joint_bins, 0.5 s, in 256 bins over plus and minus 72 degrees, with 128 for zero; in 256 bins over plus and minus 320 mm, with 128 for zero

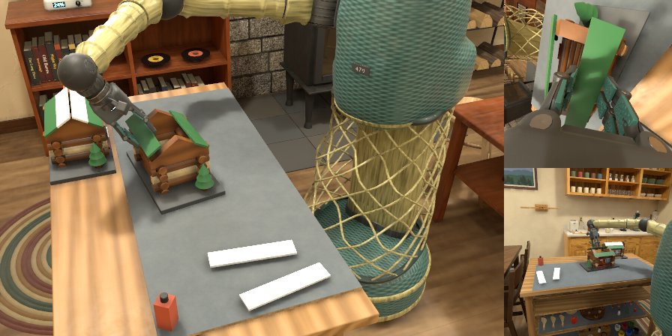R joints 100 39 77 69 125 107 -37, 816 -286 166, -49 20 -85, 78 -32 -53, 43. Torso joints 598. Base. Camera 1498 678 851, -62 -53 -57, -65 76 -1

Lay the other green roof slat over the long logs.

127 129 128 130 128 126 128 76 128 128 128 128
